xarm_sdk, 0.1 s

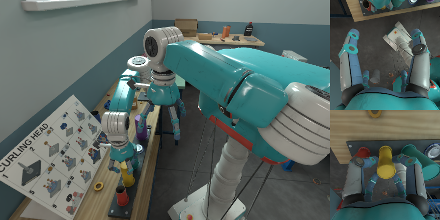R 530 -112 120, -1 0 -100, -99 -13 1, 45, tips 0 -28 123, 29 0 122, 0 31 123, -28 0 123. L 418 -24 356, 0 0 -100, -1 -100 0, 126, tips 0 73 123, 73 0 123, 0 -73 123, -73 0 123. Base. Camera 619 308 663, -44 -70 -57, -85 52 2
right.set_servo_cartesian([529.5, -112.4, 120.4, 179.3, -0.1, -82.6])
right.set_gripper_position(304)
right.move_thumb(0.0, -27.8, 122.9)
right.move_index(28.9, 0.0, 122.5)
right.move_middle(0.0, 30.7, 122.7)
right.move_ring(-28.3, 0.0, 122.7)
left.set_servo_cartesian([417.8, -23.6, 355.8, -179.9, 0.1, -0.3])
left.set_gripper_position(850)
left.move_thumb(0.0, 72.7, 123.1)
left.move_index(72.8, 0.0, 123.1)
left.move_middle(0.0, -72.8, 123.1)
left.move_ring(-72.8, 0.0, 123.1)
base.move(0.0, 0.0, 0.0)

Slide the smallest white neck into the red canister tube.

right.set_servo_cartesian([529.6, -112.4, 120.3, 179.3, -0.1, -82.6])
right.set_gripper_position(403)
right.move_thumb(0.0, -35.2, 123.3)
right.move_index(35.9, 0.0, 122.5)
right.move_middle(0.0, 36.6, 122.7)
right.move_ring(-35.5, 0.0, 123.0)
left.set_servo_cartesian([418.0, -23.6, 355.7, -179.9, 0.0, -0.3])
